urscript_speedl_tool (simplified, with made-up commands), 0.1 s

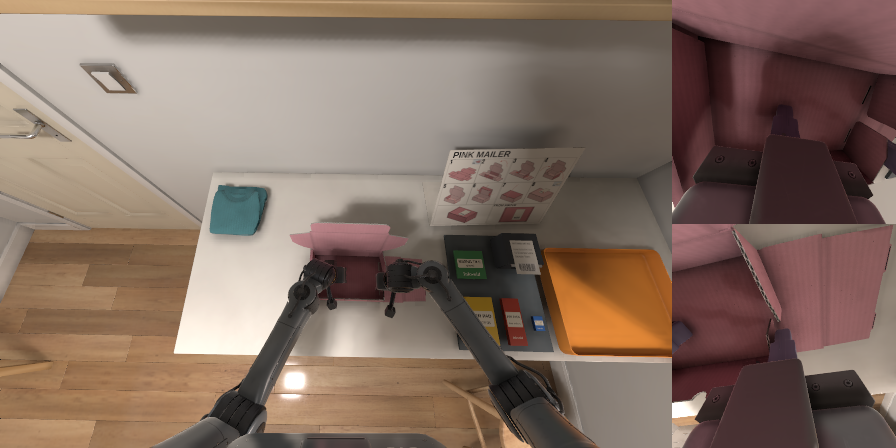R 169 889 129, 0 100 5, 100 0 -3, 0. L 8 916 164, 26 95 15, 97 -25 -5, 0. Base. Head 0 69. Camera 933, 0 93 36, 100 0 0

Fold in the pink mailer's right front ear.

right: speedl(in_tool([-0.001, -0.103, 0.000, 0.00, 0.00, 0.00]), a=5)
right: rq_move(255)
left: speedl(in_tool([0.000, 0.000, 0.000, 0.00, 0.00, 0.00]), a=5)
left: rq_move(254)
set_base([0.000, 0.000, 0.00])
set_head([0.00, 0.00])
